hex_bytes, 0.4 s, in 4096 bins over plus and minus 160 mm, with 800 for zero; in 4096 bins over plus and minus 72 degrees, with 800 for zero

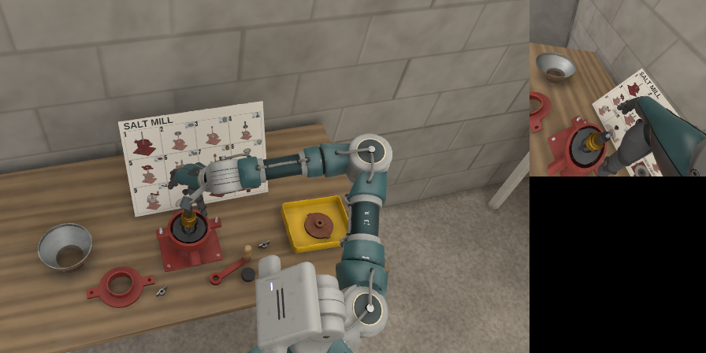R -84 1148 771, -3 100 2, -73 -4 68, 96, tips 15 -12 123, 23 105 124, 6 105 126, -10 40 66, -21 39 59. Base. Camera 2153, 8 80 60, 100 -10 0

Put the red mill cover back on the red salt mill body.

90B82B8008088377E611C8008778188067BF8097FE7CA801800800800800800800800800800
